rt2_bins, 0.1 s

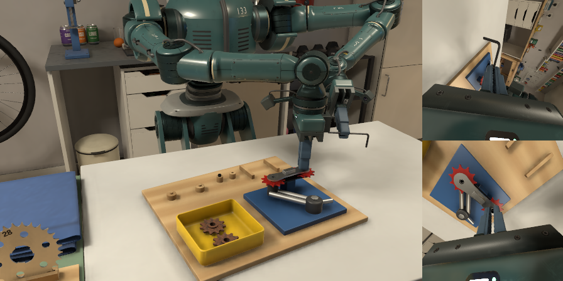R 556 31 888, 1 0 -100, -92 38 -1, 7. L 515 160 926, 80 -35 -49, 45 -19 87, 3. Base. Camera 1187 -393 1271, -87 29 -41, 32 95 -1

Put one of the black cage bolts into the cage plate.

0 128 128 129 128 128 128 255 128 128 128 128 128 128 254 128 128 128
